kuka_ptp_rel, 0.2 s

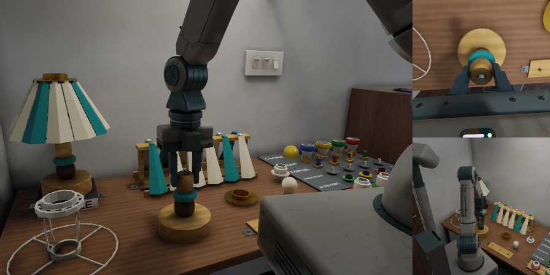R joints -52 33 -8 119 10 28 23, 367 308 905, 0 0 -100, 23 -97 0, 39. Torso joints 568. Base. Camera -206 389 1157, 94 -21 -26, -21 -98 2

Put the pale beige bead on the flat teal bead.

PTP_REL {A1 -0.03, A2 0.06, A3 -0.02, A4 -0.04, A5 -0.01, A6 -0.01, A7 0.05}
GRIP(56.0)
